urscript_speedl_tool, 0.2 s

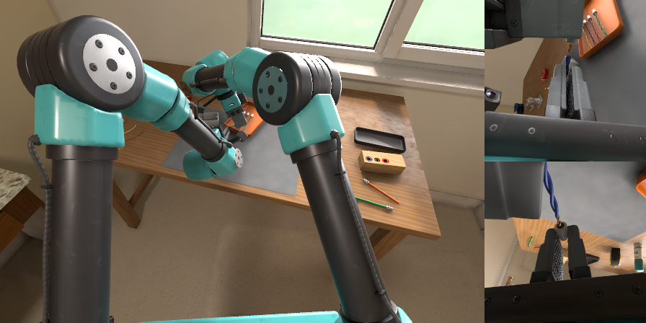R -6 529 637, 39 90 -17, -16 25 95, 10. L -64 546 606, 24 23 94, 28 91 -29, 4. Camera 696, 0 75 66, 100 0 0

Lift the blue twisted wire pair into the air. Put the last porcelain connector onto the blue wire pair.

speedl(in_tool([0.028, 0.002, -0.006, 0.00, 0.00, 0.00]), a=5) # right
rq_move(255) # right
speedl(in_tool([0.000, 0.000, 0.000, 0.00, 0.00, 0.00]), a=5) # left
rq_move(254) # left
